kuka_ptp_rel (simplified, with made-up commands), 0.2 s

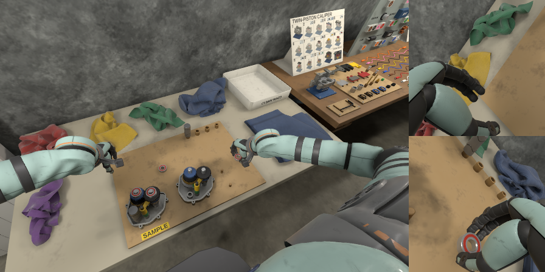R joints 7 66 -35 104 42 -47 59, 404 -385 54, 0 0 -100, 100 0 0, 25, tips 13 20 104, 20 57 105, 5 58 105. L joints 74 36 -86 92 59 -66 92, 519 35 160, 0 0 -100, -96 27 0, 38, tips 12 -14 104, 20 -64 105, 5 -64 105. Torso joints 359. Base. Camera 77 -41 688, 57 -33 -75, -49 -87 1

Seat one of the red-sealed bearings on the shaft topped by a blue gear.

R: PTP_REL {A1 1.90, A2 -1.77, A3 0.65, A4 6.39, A5 0.68, A6 -10.23, A7 6.35}
R: GRIP(10.4)
